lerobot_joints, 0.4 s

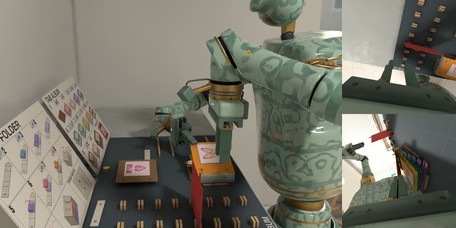R joints 53 48 -63 103 157 -80 30, 373 -79 864, -44 87 -23, 0 -26 -97, 1. L joints 106 81 -74 130 151 -131 99, 369 346 999, 0 -1 -100, 0 -100 1, 30. Torso joints 240. Base. Camera 521 1000 1266, -6 -96 -26, -100 7 0
{"right_j1.pos": 52.9, "right_j2.pos": 48.1, "right_j3.pos": -62.7, "right_j4.pos": 102.8, "right_j5.pos": 157.5, "right_j6.pos": -80.2, "right_j7.pos": 29.7, "right_grip.pos": 1, "left_j1.pos": 106.0, "left_j2.pos": 81.2, "left_j3.pos": -74.3, "left_j4.pos": 130.5, "left_j5.pos": 150.9, "left_j6.pos": -130.6, "left_j7.pos": 98.7, "left_grip.pos": 27, "t1.pos": 239.6, "forward.pos": 0.0, "left.pos": 0.0, "turn_left.pos": 0.0}

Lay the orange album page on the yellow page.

{"right_j1.pos": 52.1, "right_j2.pos": 50.0, "right_j3.pos": -62.5, "right_j4.pos": 105.8, "right_j5.pos": 152.9, "right_j6.pos": -75.3, "right_j7.pos": 30.6, "right_grip.pos": 27, "left_j1.pos": 106.0, "left_j2.pos": 81.1, "left_j3.pos": -74.3, "left_j4.pos": 130.5, "left_j5.pos": 150.9, "left_j6.pos": -130.6, "left_j7.pos": 98.7, "left_grip.pos": 27, "t1.pos": 239.6, "forward.pos": 0.0, "left.pos": -0.1, "turn_left.pos": 0.0}
